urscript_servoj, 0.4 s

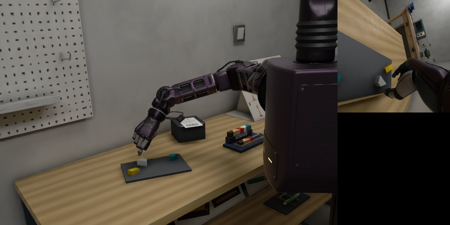R joints 40 84 -54 89 -57 48 82, 456 -401 63, 39 -11 -91, 26 96 0, 19, tips 13 17 104, 12 61 105, 6 37 62, -8 34 55, -18 33 49. Torso joints 662. Base. Camera 239 552 481, 12 -95 -28, -99 -11 -5
servoj([0.6933, 1.4614, -0.9475, 1.5566, -0.9927, 0.8322, 1.4377])
rq_move(194)
set_thumb([0.013, 0.017, 0.104])
set_index([0.012, 0.061, 0.105])
set_middle([0.006, 0.037, 0.062])
set_ring([-0.008, 0.034, 0.055])
set_little([-0.018, 0.033, 0.049])
set_torso([0.662])
set_base([0.000, 0.000, 0.0000])

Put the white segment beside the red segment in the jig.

servoj([0.6448, 1.4415, -0.9642, 1.5345, -0.9575, 0.7739, 1.3656])
set_middle([0.005, 0.037, 0.062])
set_ring([-0.009, 0.035, 0.055])
set_base([0.000, 0.000, 0.0002])
